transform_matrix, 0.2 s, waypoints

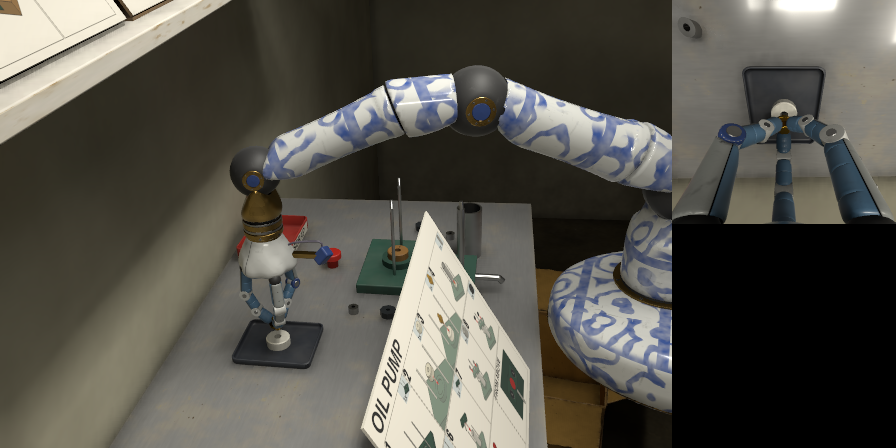R 628 248 62, 0 1 -100, 31 95 1, 8, tips 0 -11 146, 11 6 147, -11 6 146. Base. Camera 116 1060 721, 38 -80 -47, -92 -40 -8
matrix: -0.949 0.315 -0.004 0.628 0.315 0.949 0.011 0.248 0.007 0.009 -1.000 0.062; gripper: 0.008; thumb: 0.000 -0.011 0.146; index: 0.011 0.006 0.147; middle: -0.011 0.006 0.146
base: 0.000 0.000 0.000

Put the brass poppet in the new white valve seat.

matrix: -0.949 0.315 0.003 0.628 0.315 0.949 0.002 0.248 -0.002 0.003 -1.000 0.045; gripper: 0.000; thumb: 0.000 -0.002 0.141; index: -0.005 -0.002 0.137; middle: 0.002 0.000 0.139
